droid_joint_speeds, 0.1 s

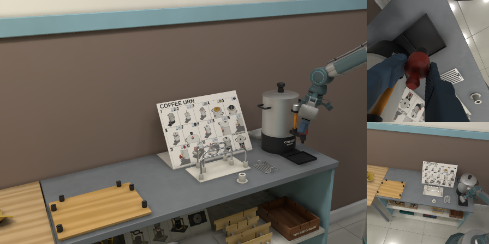R joints -24 0 121 6 44 -21, 426 198 968, 19 16 -97, -66 75 -1, 36. Torso joints 43. Base. Camera -747 1251 1550, 87 -37 -33, -40 -91 -4

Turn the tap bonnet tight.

[-0.27, 0.08, -0.07, -0.76, 0.02, 2.60, 0.70, 0.000, 0.000, 0.000, 0.00]
